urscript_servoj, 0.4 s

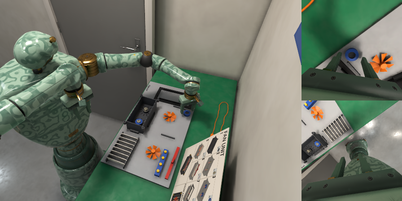R joints 132 9 -86 108 -91 107 -111, 312 30 293, 0 1 -100, -4 -100 -1, 40. L joints 96 60 -100 58 -113 94 -62, 539 538 44, -1 0 -100, -51 -86 0, 60. Torso joints 294. Camera 887 -198 918, -46 53 -71, 76 65 -1
servoj([2.2991, 0.1517, -1.4930, 1.8897, -1.5831, 1.8617, -1.9369]) # right
rq_move(163) # right
servoj([1.6707, 1.0427, -1.7368, 1.0092, -1.9801, 1.6487, -1.0748]) # left
rq_move(115) # left
set_torso([0.294])

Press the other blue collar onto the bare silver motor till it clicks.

servoj([1.6263, 1.0285, -1.7239, 0.9875, -1.9612, 1.5972, -1.0695]) # left
